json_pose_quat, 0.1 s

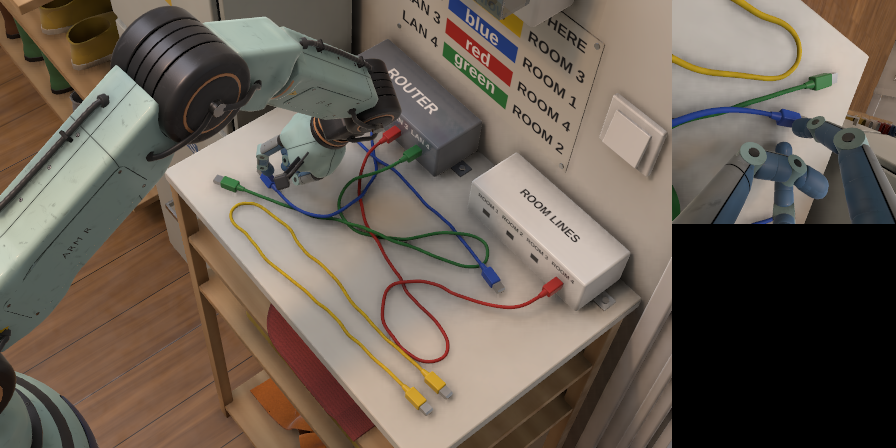R 453 282 25, -34 38 -86, 1 92 40, 26, tips 0 28 103, 15 9 146, -15 8 146. Base. Camera 156 -559 1149, 24 53 -82, 91 -42 0
{"arm": {"position": [0.453, 0.282, 0.025], "rotation": [0.171, 0.028, -0.964, -0.200], "gripper": 0.026, "thumb": [0.000, 0.028, 0.103], "index": [0.015, 0.009, 0.146], "middle": [-0.015, 0.008, 0.146]}, "base": [0.000, 0.000, 0.000]}

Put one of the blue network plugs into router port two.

{"arm": {"position": [0.446, 0.278, 0.023], "rotation": [0.178, 0.030, -0.963, -0.201], "index": [0.016, 0.009, 0.147]}}
